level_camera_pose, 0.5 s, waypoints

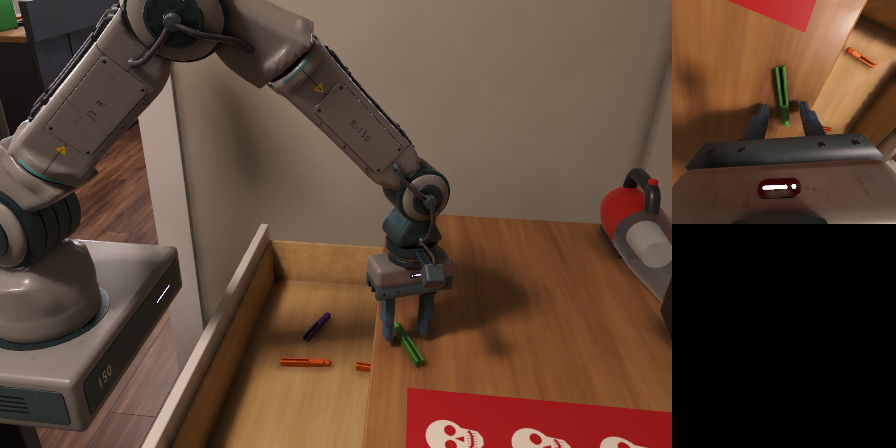R 104 518 669, 0 100 0, -96 0 -28, 44. Camera 1404, 0 46 89, 100 0 0
R526630417500600500404500472044

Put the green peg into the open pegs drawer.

R526632417500600500404500472004
